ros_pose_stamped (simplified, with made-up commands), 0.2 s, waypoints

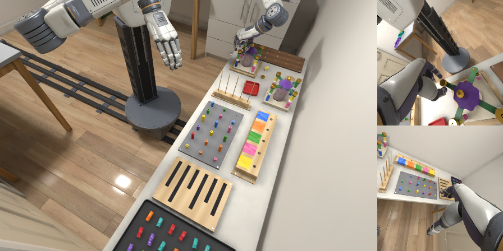R 504 -149 1088, 0 0 -100, 100 0 0, 96, tips 15 -12 123, 21 106 124, 4 106 125, -13 107 122, -28 104 102. L 469 299 921, 0 -2 -100, 84 54 -1, 14, tips 14 -26 124, 15 -68 125, 6 -43 74, -10 -40 66, -21 -39 59. Base. Camera 1014 -471 1517, -44 38 -81, 61 79 4
right_pose: {position: {x: 0.5038, y: -0.1486, z: 1.0883}, orientation: {x: 0.707, y: 0.707, z: 0.000, w: 0.000}}
right_gripper: {position: 0.0960}
right_thumb: {thumb_x: 0.0149, thumb_y: -0.0120, thumb_z: 0.1231}
right_index: {index_x: 0.0211, index_y: 0.1056, index_z: 0.1242}
right_middle: {middle_x: 0.0039, middle_y: 0.1063, middle_z: 0.1253}
right_ring: {ring_x: -0.0125, ring_y: 0.1067, ring_z: 0.1216}
right_little: {little_x: -0.0281, little_y: 0.1044, little_z: 0.1022}
left_pose: {position: {x: 0.4692, y: 0.2993, z: 0.9206}, orientation: {x: 0.481, y: 0.877, z: -0.007, w: 0.003}}
left_gripper: {position: 0.0143}
left_thumb: {thumb_x: 0.0143, thumb_y: -0.0264, thumb_z: 0.1239}
left_index: {index_x: 0.0155, index_y: -0.0682, index_z: 0.1254}
left_middle: {middle_x: 0.0061, middle_y: -0.0434, middle_z: 0.0742}
left_ring: {ring_x: -0.0097, ring_y: -0.0399, ring_z: 0.0659}
left_little: {little_x: -0.0215, little_y: -0.0389, little_z: 0.0594}
base: {forward: 0.0000, left: 0.0000, turn_left: 0.000}

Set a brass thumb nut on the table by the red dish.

right_pose: {position: {x: 0.5038, y: -0.1488, z: 1.0882}, orientation: {x: 0.707, y: 0.707, z: 0.000, w: 0.000}}
left_pose: {position: {x: 0.4690, y: 0.3004, z: 0.9186}, orientation: {x: 0.679, y: 0.734, z: -0.002, w: 0.002}}
left_gripper: {position: 0.0146}
left_thumb: {thumb_x: 0.0144, thumb_y: -0.0263, thumb_z: 0.1239}
left_index: {index_x: 0.0154, index_y: -0.0679, index_z: 0.1254}
left_middle: {middle_x: 0.0060, middle_y: -0.0435, middle_z: 0.0744}
left_ring: {ring_x: -0.0098, ring_y: -0.0398, ring_z: 0.0659}
left_little: {little_x: -0.0213, little_y: -0.0389, little_z: 0.0594}
base: {forward: -0.0002, left: -0.0001, turn_left: 0.000}
